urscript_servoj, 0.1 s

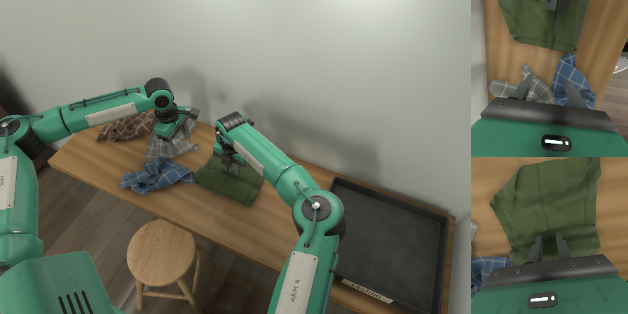R joints 97 -2 -107 60 -76 79 -121, 673 86 42, 0 0 -100, 1 -100 0, 28. L joints 93 48 -90 90 99 -85 -48, 649 263 103, 1 -18 -98, -100 -1 -1, 69. Torso joints 579. Base. Camera 133 -191 927, 53 26 -80, 44 -90 0
servoj([1.6872, -0.0308, -1.8635, 1.0524, -1.3272, 1.3742, -2.1126]) # right
rq_move(191) # right
servoj([1.6302, 0.8319, -1.5765, 1.5663, 1.7345, -1.4766, -0.8333]) # left
rq_move(96) # left
set_torso([0.579])
set_base([0.000, 0.000, 0.0000])

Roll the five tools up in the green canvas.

servoj([1.6653, -0.0346, -1.8738, 1.0506, -1.3413, 1.3547, -2.1087]) # right
set_base([0.000, 0.000, -0.0002])
